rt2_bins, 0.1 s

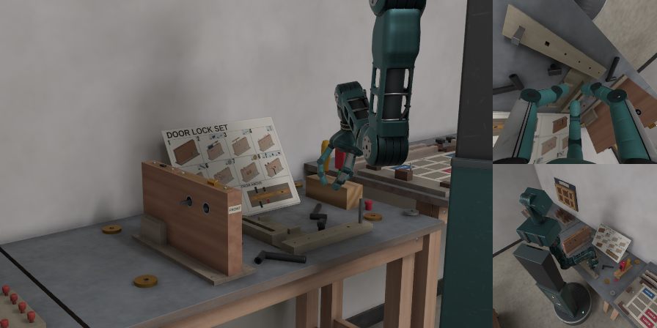R 267 -198 150, 24 36 -90, 35 83 43, 24, tips 0 -20 153, 18 10 153, -18 10 152. Base. Camera -189 1386 592, 40 -89 -23, -91 -41 0

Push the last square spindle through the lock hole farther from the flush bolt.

0 116 115 128 111 139 124 213 128 128 128 128 128 128 128 128 128 128 128 128
